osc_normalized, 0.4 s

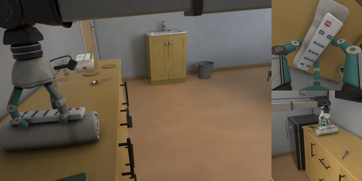R 281 837 85, 0 0 -100, -98 18 0, 91, tips 0 -54 147, 46 27 147, -46 27 147. Camera -163 696 297, 90 -19 -38, -24 -97 -8

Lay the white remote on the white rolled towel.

[-0.001, 0.003, 0.054, 0.000, 0.000, 0.000, -0.29, 0.000, 0.000, 0.000, 0.000, 0.000, 0.000, 0.000, 0.000, 0.000]
